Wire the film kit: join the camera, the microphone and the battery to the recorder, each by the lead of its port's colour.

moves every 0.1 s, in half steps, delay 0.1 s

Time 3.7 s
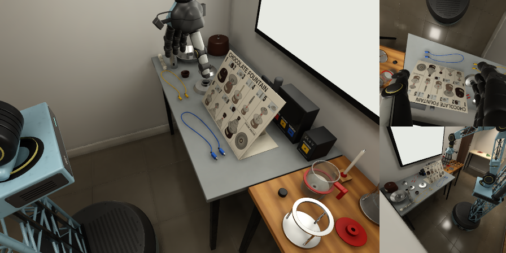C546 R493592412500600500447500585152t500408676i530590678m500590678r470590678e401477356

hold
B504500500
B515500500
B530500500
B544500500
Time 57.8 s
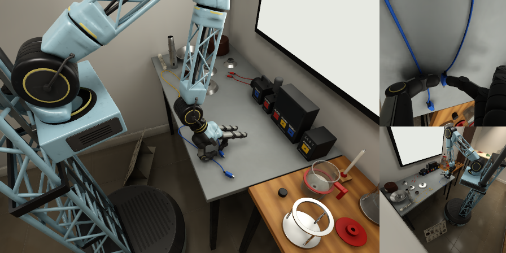C546 R518688389541591505579462548012t500481658i530622660m500517660r470624657e509513409

Ri500505496
hold
Ri500503497
R500500500
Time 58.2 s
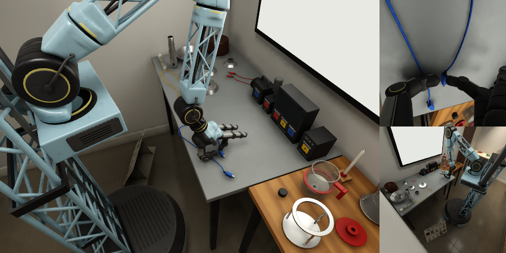C546 R518688389541591504579462548012t500481658i530625656m500516660r470624657e509512409

hold
R501502498500502500500
R504504498
R505504499
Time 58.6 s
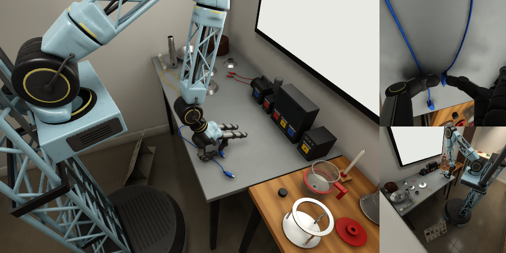C546 R518688389541591504579462548011t500481658i530625656m500516660r470624657e509513409

R506504501
R508502502
R510504503
R510504503m500501502
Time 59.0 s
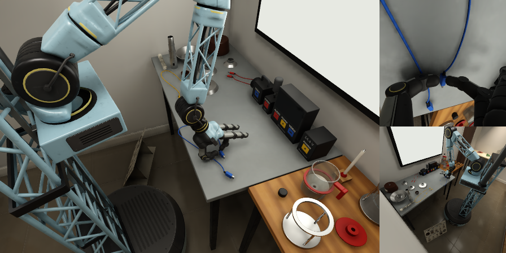C546 R520689389541591504579462548011t500481658i530625656m500516658r470624657e509512409

R510506503
R509508505499500502500m500502503
R507510504497500505500t500498500m500503503
R505512503495500509500t500498499
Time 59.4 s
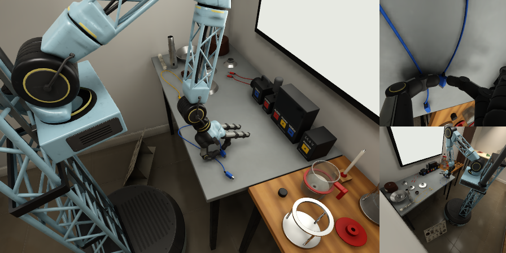C546 R521689390539592503580464548014t500482658i530625656m500519661r470624657e508512409

R505510503493500512500t500496500m500502500
R503510502490500517500t500495500
R502510501488500521500t500495501m500501499
R501510503488500521500t500495502
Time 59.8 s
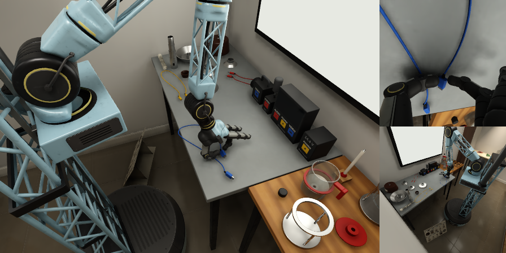C546 R522691390529596497583476550018t500479656i530625656m500521661r470624657e506510412

R501510503488500521500
R502510501489500519500t500496502
R500510500490500517500t500497502m500499499
R500508500493500512500
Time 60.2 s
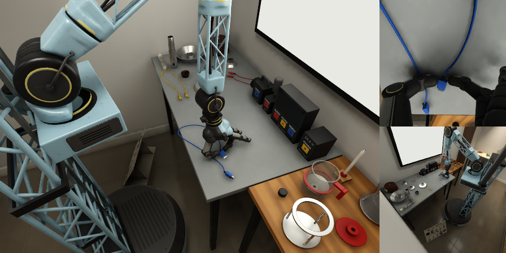C546 R522692391516598490586492551020t500478657i530625656m500521661r470624657e504509414

R500506500496500507500
R498506499t500499502i500499501m500498499
Rt500503500i500495504m500494498r500496503
Rt500506498i500493506m500490495r500493506
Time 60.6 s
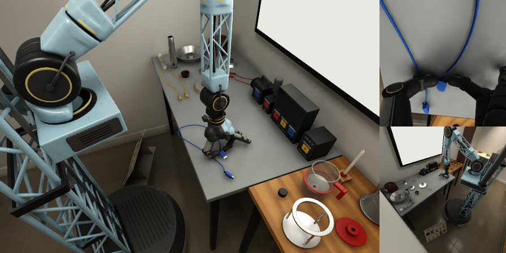C546 R522692390512599488586496551018t500478656i530624657m500520660r470624658e504509415

Rt500508497i500493506m500485493r500493506
Rt500509497i500492506m500484492r500492506
R502498501t500509497i500492506m500484492r500492506
R502488501r500492506
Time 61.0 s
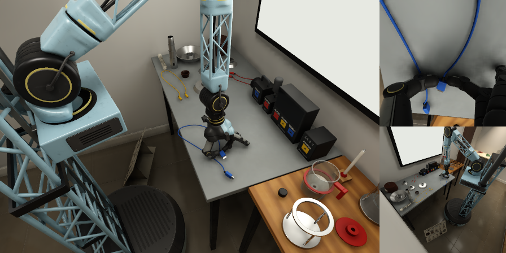C546 R522692391513599488586495551010t500481656i530617663m500515657r470613666e504509415

R501476498t500509496i500492506m500486493r500492505
R499464497t500508497i500492505m500488494r500492505
R498460499t500505499i500492505m500492497r500492505
R500464500t500503499i500492505m500495498r500492505
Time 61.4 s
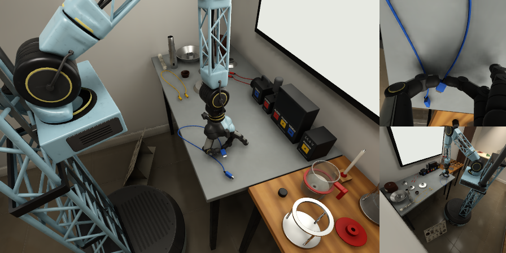C546 R521686390513598488586495551010t500482656i530608669m500515658r470605672e501503413

R502476501t500504499i500492505m500494498r500494503
Ri500492505r500497501
Ri500492504m500493497r500499500
Rr500497501
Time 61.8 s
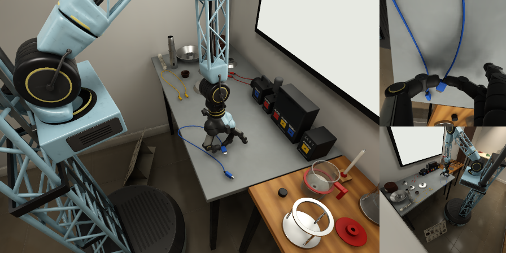C546 R522683390513598488586495551010t500482657i530599675m500516659r470599675e499500413

hold
R498506499i500497501r500496502
R500522500
R500536500
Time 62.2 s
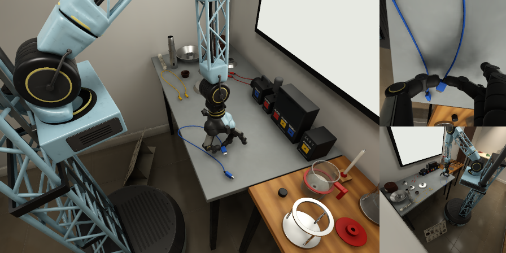C546 R522685390513598488586495551010t500482657i530595676m500516659r470595676e500502413

R500540500
R500534500
R500526500t500505498m500492496
R502526501t500504499i500499501m500493497r500501499
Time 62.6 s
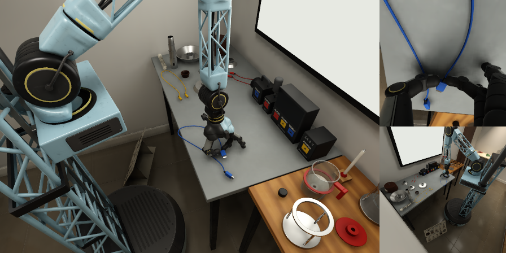C546 R521690390515598490586492551010t500482657i530598674m500516659r470595677e504507413

R503522502t500500499i500508496m500498498r500512494
Rt500494501i500520489m500505500r500517491
R503516502491500508500t500492501i500516491m500508500r500521487
Rt500492501i500509494m500509501r500516489
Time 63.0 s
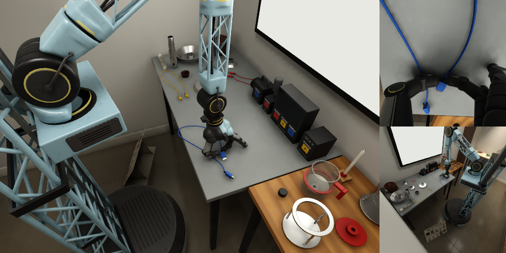C546 R522692390515598490586492551016t500479656i530616665m500519659r470610668e505509413

Rt500492502i500508493m500506501r500512491
Rt500493502i500510491m500502500r500509492
Rt500494502i500511491
Rt500494503i500510491
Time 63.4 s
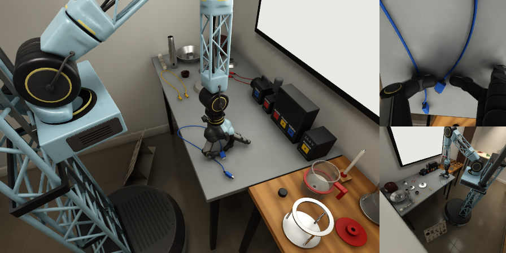C546 R522692391513598488586495551026t500475656i530621661m500524659r470621660e504509415

Rt500494504i500508492m500500501r500503497
Ri500501499r500503497
Rr500503497
Rt500495504r500503497
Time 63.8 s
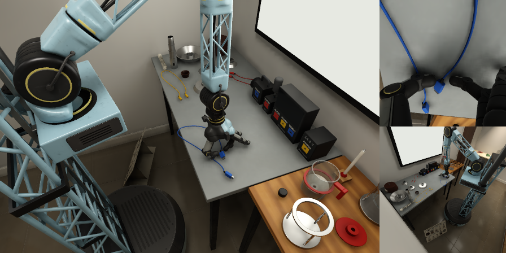C546 R522692391512598488586496551027t500473657i530624657m500524660r470619662e504509415

Rr500503497
R498504499t500495504m500501501r500503497
R497492498504508493500r500503497
R496478495506518485500t500497503i500501499m500499500r500507493
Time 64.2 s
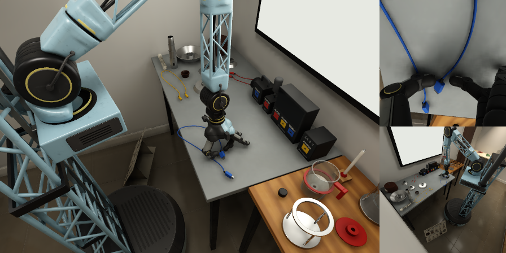C546 R522692391513598488587494550029t500472658i530624658m500524661r470617664e504509415

R496464491509524480500t500504501m500495500
R501458487510526478500t500504498m500497499r500508493
R507460483507528479500t500508496i500498501m500491496r500504496
R511464481507526481500t500503499i500501499m500498500r500506495
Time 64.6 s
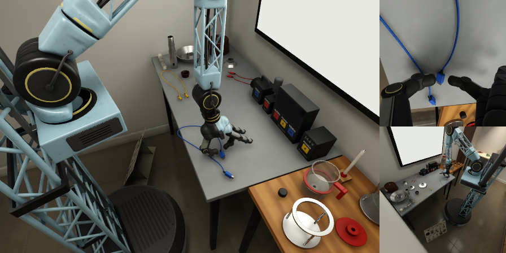C546 R522684388525596491592479533022t500475658i530622659m500520659r470619662e501502412

R507476488504518486500t500500499m500499500
R504490493t500503498i500502498m500494498r500503497
R501500498t500501500i500504496m500501501r500503497
Rt500501500i500503497m500499500
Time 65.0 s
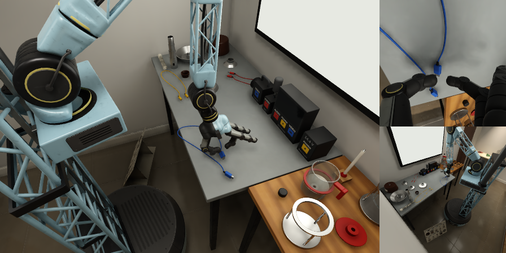C546 R524681386531595490593473525015t500477657i530620661m500515658r470622659e500500411

Rt500501501i500505496m500504502
R493504500502498497500
R477518503503496490500i500505496
R467528504503494488500i500502498
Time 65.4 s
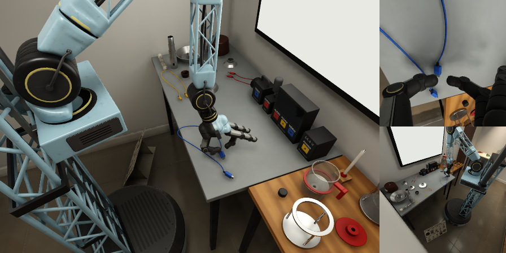C546 R522682387533594492592470526017t500478658i530624657m500519660r470624657e501502412

R476532502503494490500
R490528501
R498520499501500498500i500502498
R502512501i500503497
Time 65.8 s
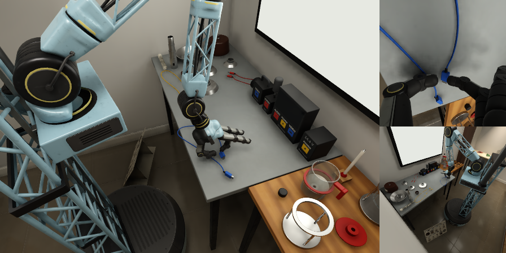C546 R519688387538592494590465528018t500478658i530622659m500519660r470624657e505510414

R505506503
R510504503
R511506502
R508506502
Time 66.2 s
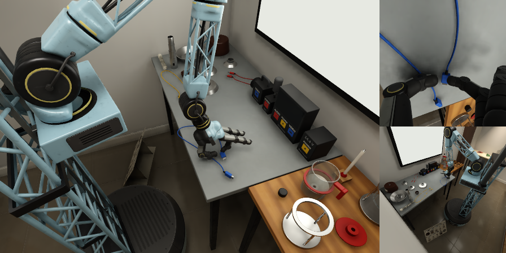C546 R520689388538592494590465527018t500478658i530622659m500519660r470624657e505511414

R508506502
R510506503
R512504503499500502500
R514504504500500504500
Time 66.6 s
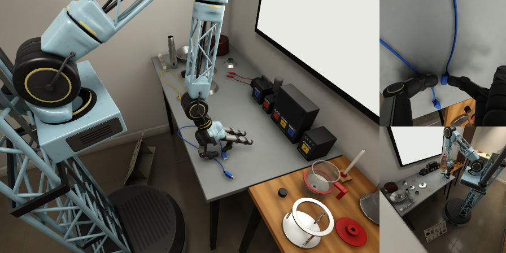C546 R521689388536593493590467528018t500478657i530622659m500519660r470624657e505511414

R512508503498500508500t500500501
R508510502496500511500
R508510502494500515500
R508510502494500518500m500501501
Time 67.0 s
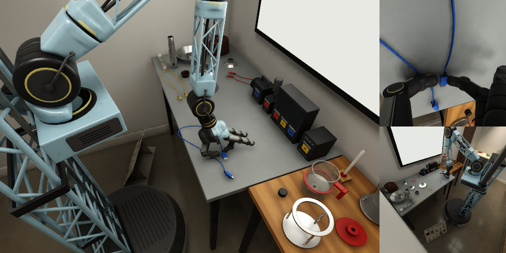C546 R523690388529595491593475528017t500478658i530622659m500518659r470624657e504510414

R505510503495500520500
R503512502494500522500m500503503
R503514502493498519500t500501500m500504504
R502514501495500516500m500505506
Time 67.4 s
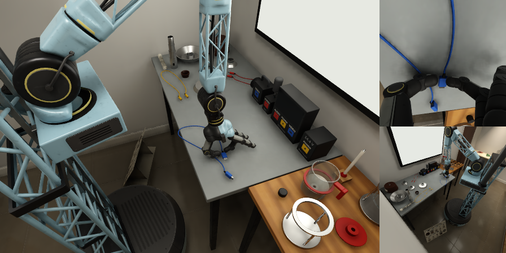C546 R523691389516598487595489529014t500478658i530622659m500516655r470624657e504508414

R501512498495500513500m500507508
R502512497497500510500t500503500i500502498m500504507
Rt500506499m500501506
hold
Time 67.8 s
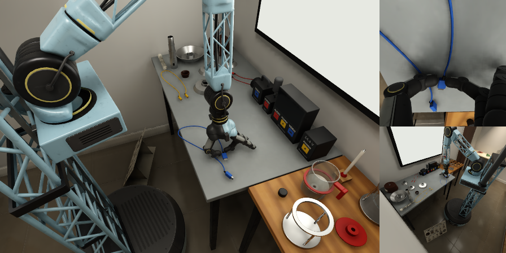C546 R524691389510598485595495530010t500480658i530622660m500514654r470624657e504509414

Rt500500499i500503497
R497512498
Rm500501506
hold
Rt500501500
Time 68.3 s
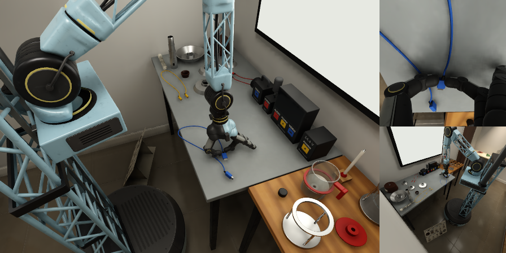C546 R524691389510598485595495530009t500480658i530621661m500513654r470624657e504509415

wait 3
Rm500501506
hold
hold
Rt500504498i500503497m500501504r500499501
Rt500508496i500499500m500496501r500493506
Rt500512494i500496504m500490498
Ri500494505r500492506
R499508497t500510495i500494505r500492506
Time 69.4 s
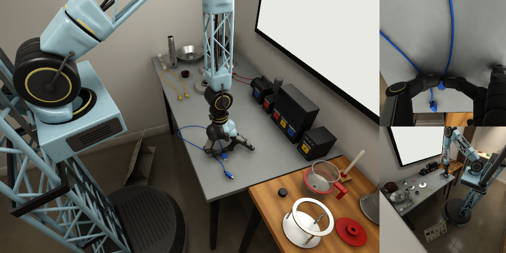C546 R523692389510598485595495530000t500485656i530618663m500505651r470618663e504509415

R501498498t500509496i500492506m500495502r500492506
R501486498t500510496i500492506r500492505
R501472498t500508497m500496501r500492505
R501464498i500497502r500492505
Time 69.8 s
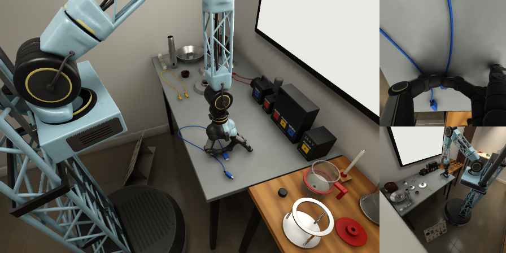C546 R523689389509598485595495530000t500488657i530611669m500506655r470608669e503506414

R500462500499500502500t500508496m500494499r500492505
R500470500t500509495m500493498
Rm500492497
R500496500t500510494m500491496r500498501
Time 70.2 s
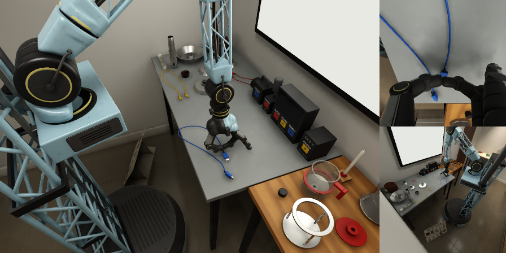C546 R523683389509598485595496530000t500488658i530607671m500507655r470601674e499501413

Rt500510494i500502499m500490496r500498501
Rt500508495i500505497m500492497r500501499
Rt500498498i500509493m500503501r500511493
Rt500487500i500508494m500515504r500520486
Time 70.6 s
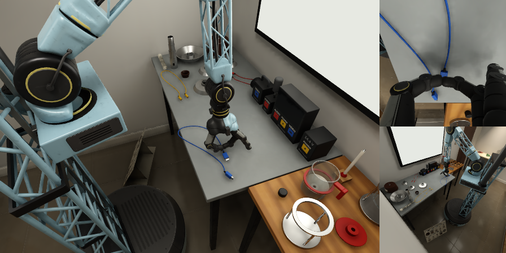C546 R523683389509598485595496530000t500488658i530610669m500507656r470602673e499501413

Rt500484500i500515488m500519504r500523484
Ri500513489
Ri500511491m500508501
Rt500497500m500502501
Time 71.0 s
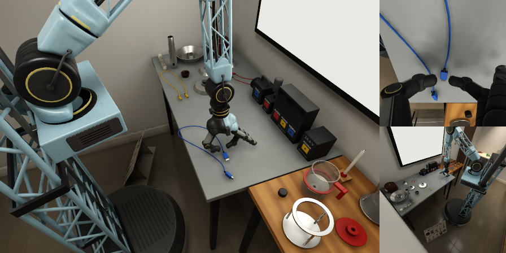C546 R523683389509598485595496530027t500474658i530623659m500525660r470625657e499501413

hold
hold
Rt500501500m500499500
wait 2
R507514492
R512530486
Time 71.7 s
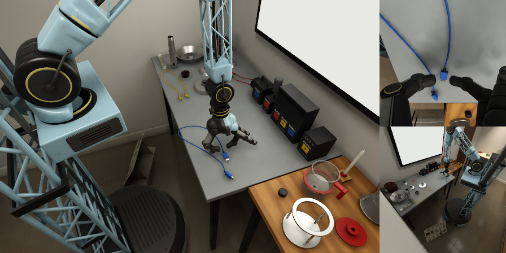C546 R524684388509598485595496530027t500474657i530625657m500524660r470625657e500501413

R512540486
R508536493501500498500
R501528498
R500522500
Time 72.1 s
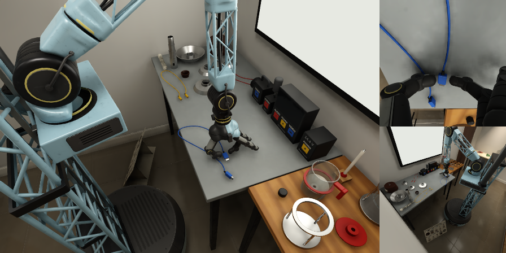C546 R525691387509598485595496529027t500474657i530625657m500524660r470625657e505508412

hold
Rt500500501
Rt500502501m500497500
Rt500503501m500495500
Rt500504501
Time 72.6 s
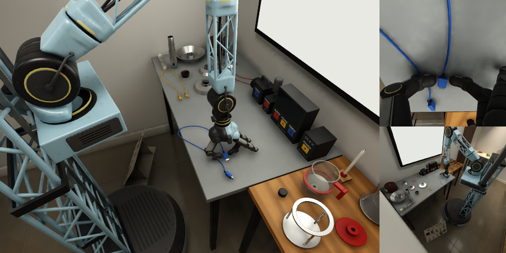C546 R525692386509598485595496530025t500475657i530625657m500523660r470625657e506509412

R503504499m500495500
Rt500503501m500495500
Rt500498501m500499500
Rt500503499i500498502m500493497r500498502
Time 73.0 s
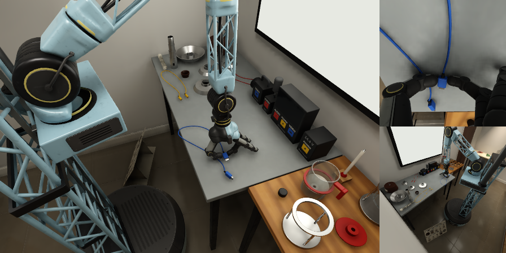C546 R525692386509598485595496530018t500477657i530625657m500518660r470625657e506509412

Rt500507497i500494505m500487493r500494505
Rt500510496i500492507m500483491r500491508
Rt500510496i500492506r500492507
R500498500i500492506m500484492r500492506
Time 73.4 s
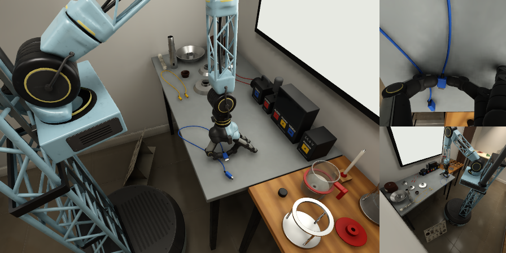C546 R525692386509598485595496530015t500478656i530621661m500516659r470619662e506510412

R500488500i500492506r500492506
R498474499t500510496i500492506r500494504
R498460499t500509497i500492506m500486493r500498501
R498456499t500506498i500492505m500490495r500499500
